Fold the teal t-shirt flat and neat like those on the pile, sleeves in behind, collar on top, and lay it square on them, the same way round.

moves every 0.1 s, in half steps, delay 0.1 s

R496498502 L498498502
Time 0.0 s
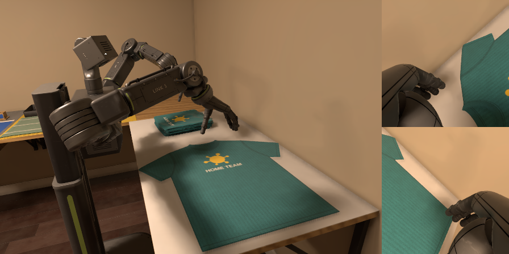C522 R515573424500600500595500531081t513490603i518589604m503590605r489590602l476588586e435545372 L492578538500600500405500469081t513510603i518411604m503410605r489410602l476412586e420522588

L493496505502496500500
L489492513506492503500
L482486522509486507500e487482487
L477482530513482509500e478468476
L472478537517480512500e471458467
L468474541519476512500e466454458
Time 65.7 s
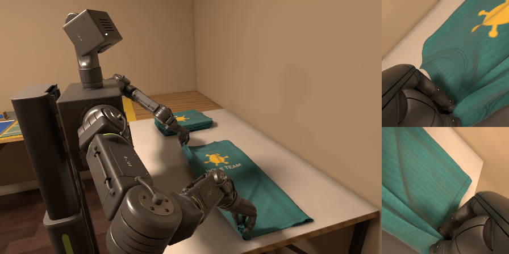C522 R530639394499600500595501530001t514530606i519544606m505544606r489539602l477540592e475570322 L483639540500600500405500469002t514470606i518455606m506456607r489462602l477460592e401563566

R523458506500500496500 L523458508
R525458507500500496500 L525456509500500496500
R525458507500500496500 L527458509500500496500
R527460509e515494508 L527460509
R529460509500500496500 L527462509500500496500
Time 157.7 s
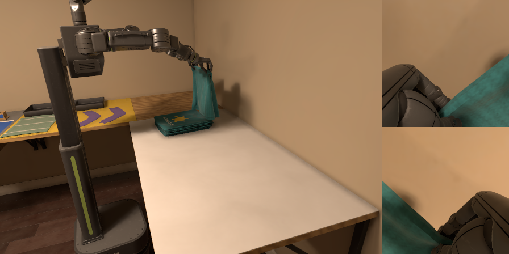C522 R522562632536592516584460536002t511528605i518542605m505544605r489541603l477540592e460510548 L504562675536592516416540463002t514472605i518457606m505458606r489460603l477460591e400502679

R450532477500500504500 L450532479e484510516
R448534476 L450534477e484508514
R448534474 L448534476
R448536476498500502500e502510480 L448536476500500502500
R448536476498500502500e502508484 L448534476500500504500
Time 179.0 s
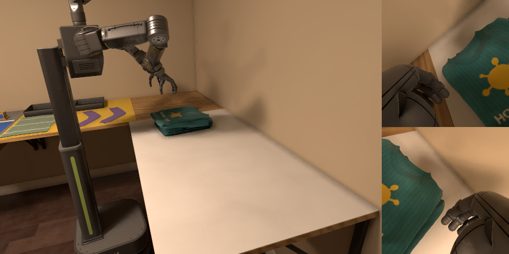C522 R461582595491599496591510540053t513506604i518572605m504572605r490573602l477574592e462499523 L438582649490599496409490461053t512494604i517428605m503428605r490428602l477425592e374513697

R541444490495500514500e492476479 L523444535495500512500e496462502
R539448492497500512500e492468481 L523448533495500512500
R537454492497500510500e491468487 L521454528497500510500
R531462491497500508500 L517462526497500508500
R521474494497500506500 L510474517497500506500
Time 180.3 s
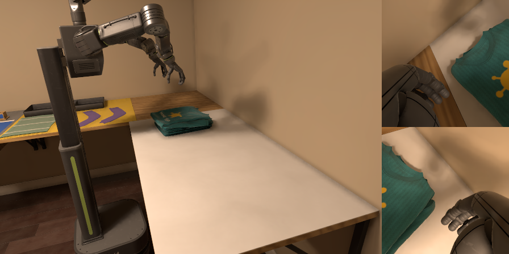C522 R472568593479597492589522539053t513506604i518572605m504572605r490573602l477574592e460489517 L444568658479597491411477461053t512494604i517428605m503428605r490428602l477425592e372504698

R514490485505486494500t501515499i500493500m500496500 L541488476502504496500t501485499i500507500m500504500l500504500
R518488482507484493500t500501500i500499500m499500500 L549486471503506494500t500499500i500501500m500501500l500500499
R520486480507480493500t500510500i500494500m500496500 L558484468503506494500t501492500i500505500m500504500l499499498
R522482478509480493500t499495501i500501500m500498500 L564482465503506492500t500505501i500499500m500501500l499498498
R522480478509478491500 L568480463503508492500m500501500l500502499
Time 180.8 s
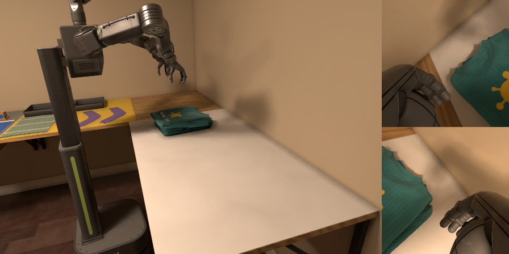C522 R475566591483598493586518547041t513515604i518567605m503569605r490568602l477570592e459489512 L452566654481598493409480464040t513485604i517434605m503431605r490432602l478431593e379504695

R524480478509476491500t500494500 L572478461503508492500l500499499e562492462
R527480477509474489500 L577478458501510492500l500499500e565492457
R531480475509472489500 L581476456501508490500e565492453
R531480473511472489500 L583478454501510490500e564492448
R531478473511472489500 L585476455503510490500e564498444
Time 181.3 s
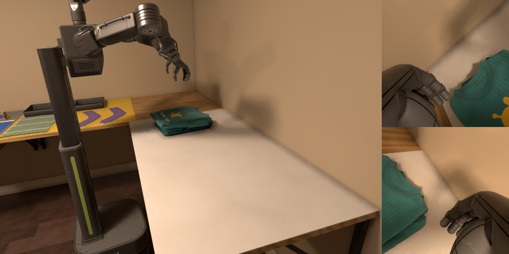C522 R480563587490599496579510561044t513511604i518568605m503567605r490568602l477570592e456490503 L466562648485599495407484468043t513489605i517433605m503432605r490432602l477431592e391502687

R531476473511472489500 L587476453503510490500e563498440
R531476473511472489500e485524456 L587474453503510490500
R531478473511472489500 L587474455501508490500
R531478475511472489500 L585474457501508490500
R531478475511472489500 L581476458501508490500
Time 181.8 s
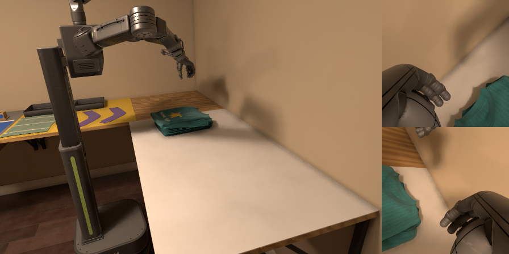C522 R488559582497600503565500576044t513511604i518568605m503567605r490568602l477570592e453493493 L484558639490599497404490475043t513489605i517433605m503432605r490432602l477430592e404501675

R529480477511474489500 L579478460503510490500
R526480479509476489500 L572480461503510490500
R522482480509476491500 L568482465503508490500
R522484482507478491500 L562482468501506492500
R520484484507480493500 L557482472501506492500
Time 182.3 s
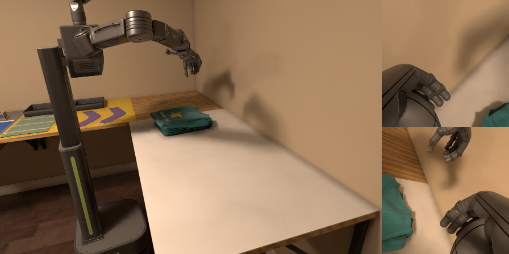C522 R495554577503599511548489587044t513511604i518568605m503567605r490568602l477570592e450496487 L502553629496600499402496481043t513489605i517433605m503432605r490432602l477430592e414503661

R518486486507482493500 L551484475501506494500
R513486487505486494500 L542488480503506494500
R507490493505490494500 L526492487
hold
hold
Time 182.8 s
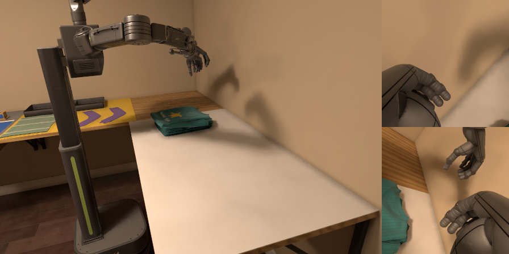C522 R499552574506599515537484591044t513511604i518568605m503567605r490568602l477570592e448499484 L513551625499600500401499485043t513489605i517433605m503432605r490432602l477430592e419504648

R496498502500500500500 L496498502
hold
hold
R496500502 L496500500
R496506502e503506506 L496506502e501506494
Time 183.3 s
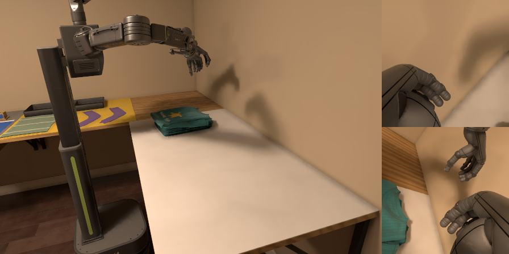C522 R499552574507598516536482592044t513511604i518568605m503567605r490568602l477570592e448499484 L514550624500600501401500485043t513489605i517433605m503432605r490432602l477430592e419504648

R496518502e503516506 L496516502e500516496
R496530502e504528504 L494528503e500530496
R496540502e504540504 L494540501e502542496
R496550502e504546504 L496552502e503550494
R496550502e504546504 L496550500e501548492
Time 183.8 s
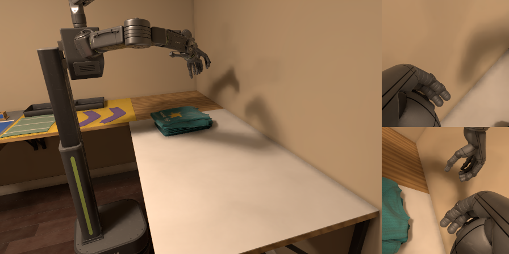C522 R499555574507598516536482592044t513511604i518568605m503567605r490568602l477570592e448502484 L514554624500600501401500485043t513489605i517433605m503432605r490432602l477430592e419508648

R498550500e504550504 L496550500e501554492
R496552502e501552506 L496550502e501556494
R496556502e504558504 L494556501e500562496
R496550502e504554504 L496550504e501556494
R496548502e504554504 L496550502e501556494
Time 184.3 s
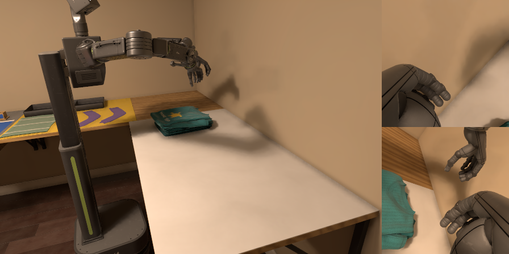C522 R499567574506598516536483592044t513511604i518568605m503567605r490568602l477570592e449513484 L514566624500600501401500485043t513489605i517433605m503432605r490432602l477430592e419518648

R496546502e502552504 L496548502e503552494
R496552502e504556504 L494552499e501556494
R496552502e504556504 L494550501e500556496
R498550502e504554504 L496550502e501556494
R498548502e504552504 L496550502e503554494
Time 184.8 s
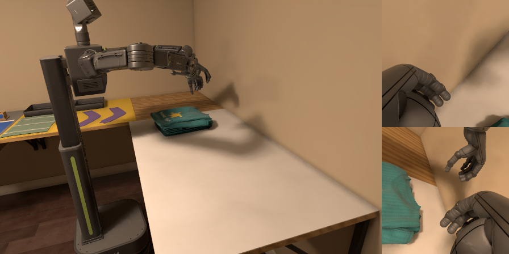C522 R499578574507598516536482592044t513511604i518568605m503567605r490568602l477570592e449523484 L514576624500600501401500485043t513489605i517433605m503432605r490432602l477430592e419529648

R496546502e504548504 L496546502e503550494
R496540500e502544502 L496540502e501544494
R496540500e502544502 L496540502e501546494
R496542502e502544504 L496542502e501546494
R496550502e503550506 L496548500e501554494
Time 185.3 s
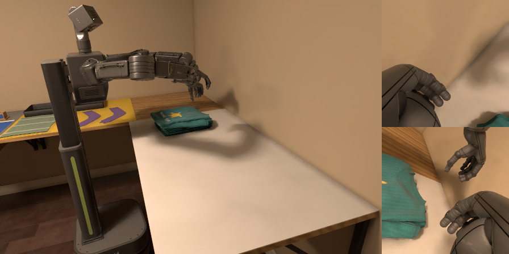C522 R499587574507598516536482592044t513511604i518568605m503567605r490568602l477570592e449533484 L514586624500600501401500485043t513489605i517433605m503432605r490432602l477430592e419538648

R498554502e504556504 L496552502e501558494
R498550502e502556504 L496552502e500558496
R498552502e502558502 L496554502e500558496
R496548502e502554502 L496550502e500554496
R496546502e502550502 L496546500e501552494
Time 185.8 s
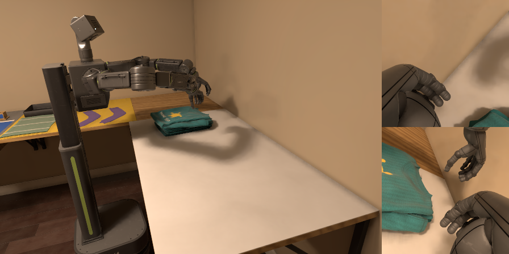C522 R499598574507598516536483592044t513511604i518568605m503567605r490568602l477570592e449543484 L514596624500600501401500485043t513489605i517433605m503432605r490432602l477430592e419549647

R496546500e502548504 L496546502e500550496
R496552500e502554504 L496550500e500556496
R496554502e502556504 L496554502e500558496
R498552502e502558504 L496552502e500560496
R498546502e502556502 L496546502e501556494
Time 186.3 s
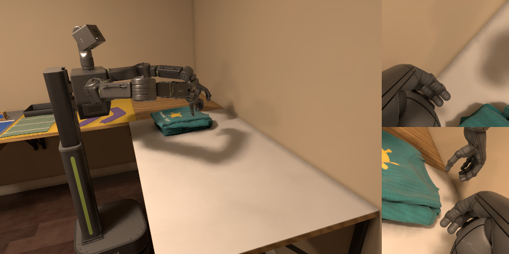C522 R499608574507598516536483592044t513511604i518568605m503567605r490568602l477570592e449554484 L514607624500600501401500485043t513489605i517433605m503432605r490432602l477430592e420559647

R498536502e502548502 L496536502e500546496
R496524502e502534502 L496524500e501534494
Le501520494
hold
hold
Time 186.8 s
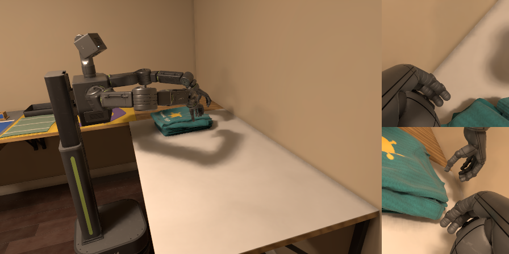C522 R499615574507598516536482592044t513511604i518568605m503567605r490568602l477570592e448562484 L514614624500600501401500485043t513489605i517433605m503432605r490432602l477430592e419568647

L496500502
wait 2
L496502502t500499500
L496512500t500498500r500504500l500503500
L496524500t500491499i500504500m500502500
L496538500t500498500i500502500r500502500l500501500
L498546500498500500500t500495499i500503500m500502500r500501500l500501500
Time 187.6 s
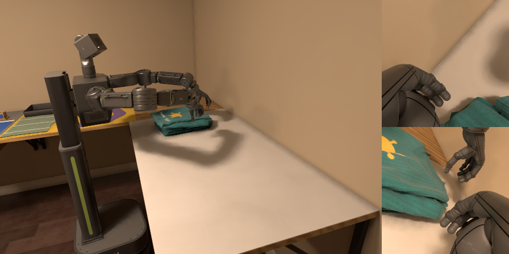C522 R499615574507598516536482592044t513511604i518568605m503567605r490568602l477570592e448562484 L514615624500600501401500485042t513487605i517433605m503432605r490434602l477432592e420569647

L498554498t500502500i500501500m500502500
L498554498
L498550498
L496542500
L496528500
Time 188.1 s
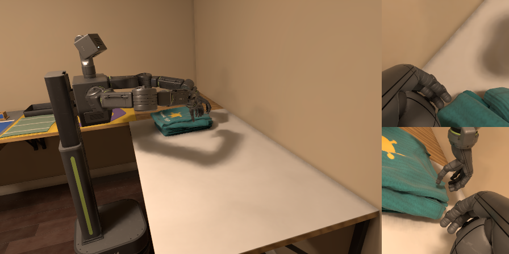C522 R499615574507598516536482592044t513511604i518568605m503567605r490568602l477570592e448562484 L514626623500600500401500485036t513485604i517436605m504435605r490435602l477434592e420574646

hold
hold
hold
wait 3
L494496503
hold
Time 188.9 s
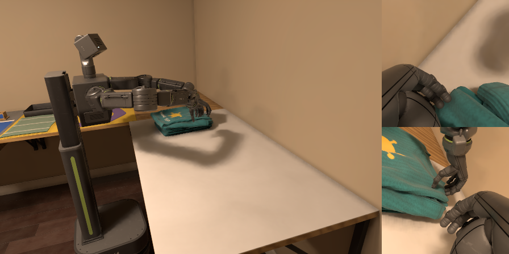C522 R499615574507598516536482592044t513511604i518568605m503567605r490568602l477570592e448562484 L514630623500600500401500485037t513485604i517436605m504436605r490435602l477434592e420577645

hold
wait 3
L496500500
L496502500
L496504500
L496504502
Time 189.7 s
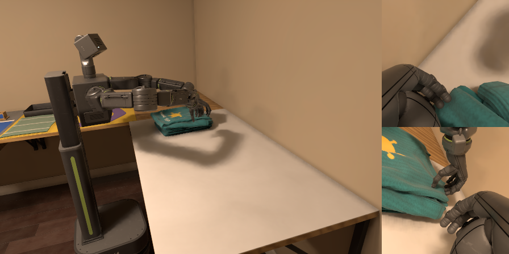C522 R499615574507598516536482592044t513511604i518568605m503567605r490568602l477570592e448562484 L514630623500600500401500485037t513485604i517436605m504436605r490435602l477434592e420576646

L496504502
L496504502
hold
L496504502
hold
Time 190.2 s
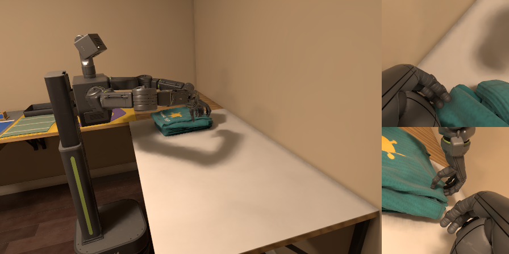C522 R499615574507598516536482592044t513511604i518568605m503567605r490568602l477570592e448562484 L514631624500600500401500485037t513485604i517436605m504436605r490435602l477434592e420577646

L496504502
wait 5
L496500500
Lt499501500
L496502500
hold
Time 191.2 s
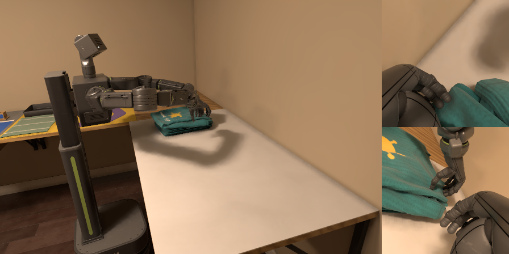C522 R499615574507598516536482592044t513511604i518568605m503567605r490568602l477570592e448562484 L514631624500600500401500485037t513485604i517436605m504436605r490435602l477434592e420578646

hold
hold
Lt500501501
L498502502
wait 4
L496500502500498498500
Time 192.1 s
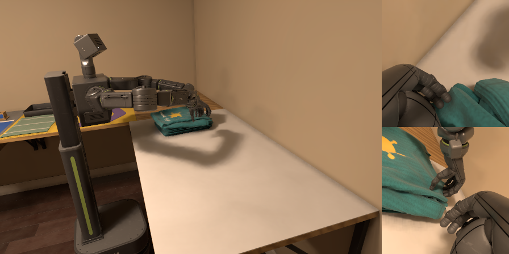C522 R499615574507598516536482592044t513511604i518568605m503567605r490568602l477570592e448562484 L514632623499600500401499485037t512485605i517436605m504436605r490435602l477434592e420578645

hold
hold
L496502502t500497499i500502500m500502500r500503500l500502500
Lt500494499i500504500m500505500r500505500l500504500
Lr500505500l500504500
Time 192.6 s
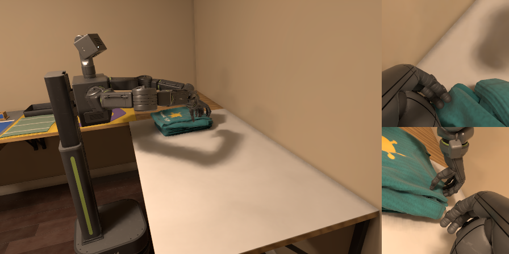C522 R499615574507598516536482592044t513511604i518568605m503567605r490568602l477570592e448562484 L514632623500600500401500485036t512485605i517436605m504436605r490436602l477434592e420578645

Lt500495500i500504500m500505500r500505500l500504500
Li500504500m500505500r500505500l500504500
Lt500495500m500505500r500505500l500504500
Lt500494500i500504500m500505500r500505500l500505500
Li500504500m500505500r500505500l500505500
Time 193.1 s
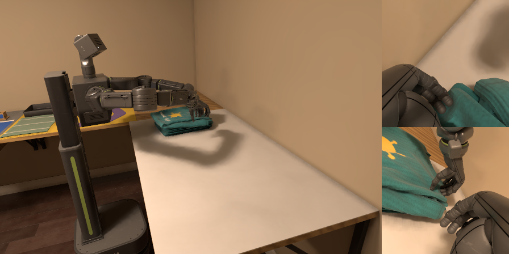C522 R499615574507598516536482592044t513511604i518568605m503567605r490568602l477570592e448562484 L514632623500600500401500485026t512483605i517443605m504445605r490445602l477441592e420578645

Lt500493499i500504500m500505500r500505500l500505500
Lt500497499i500504500m500505500r500505500l500506500
Li500504500m500505500r500505500l500506500
Li500504500m500505500r500505500l500506500
Li500504500m500505500r500505500l500506500
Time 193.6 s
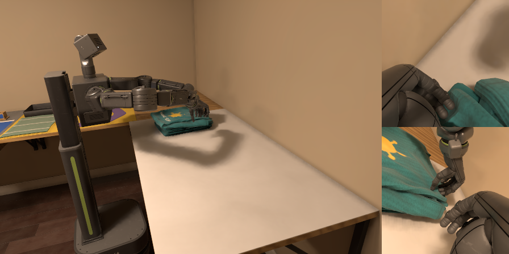C522 R499615574507598516536482592044t513511604i518568605m503567605r490568602l477570592e449562484 L514632623500600500401500485019t512482605i517448605m504452605r490452602l476450592e420578645

Li500505500m500505500r500506500l500506500
Li500505500m500506500r500506500l501506500
Li500505500m500506500r500506500l501506500
Li500506500m500505500
Li500506499m500504499
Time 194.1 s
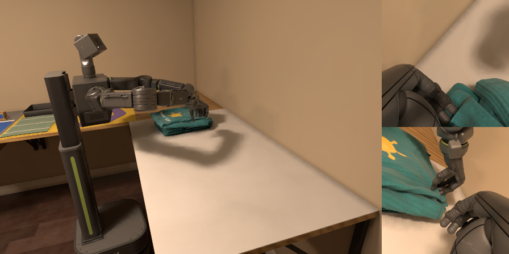C522 R499615574507598516536482592044t513511604i518568605m503567605r490568602l477570592e448562484 L514632623500600500401500485012t512482604i517455606m504459606r490461603l477459592e420578645

Li500506498
Lt501489499
Lt502478495i499508497m501505497
Lt503468488i499512494m501508495
Lt504470486i499514493m501508495
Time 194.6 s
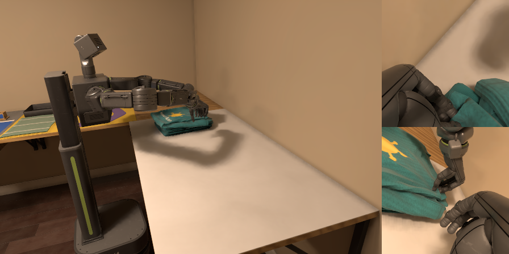C522 R499615574507598516536482592044t513511604i518568605m503567605r490568602l477570592e448562484 L514632624500600500401500485000t512474604i517461604m504463605r490462603l477460592e420578646

Lt504472487
hold
Lt504472487i499515492
hold
L498502502
Lt504472487i498516492
hold
hold
Lt504471486
Li497516491
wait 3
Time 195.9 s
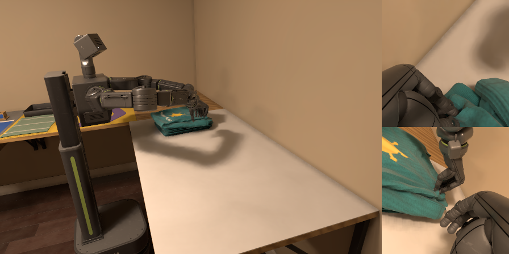C522 R499615574507598516536482592044t513511604i518568605m503567605r490568602l477570592e448562484 L514632624500600500401500485000t513471603i518461604m503463604r490462603l477460592e420578645

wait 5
L496492502500502498500
L494484503500502496500
L491474505501504494500
L489466505499504494500
L489462507499504494500
L489460507499504492500
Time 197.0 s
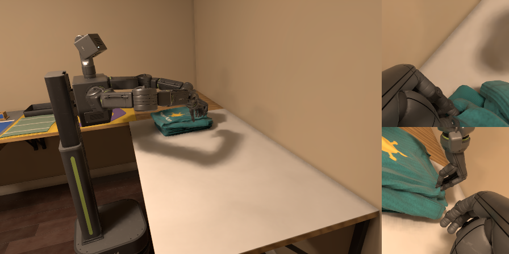C522 R499616574507598516536482592044t513511604i518568605m503567605r490568602l477570592e448562484 L513628624503600500401503487000t513470603i518461604m503463605r490462603l477460592e419576649

L491464507501504494500
L491470505501504494500
L494478503
hold
hold
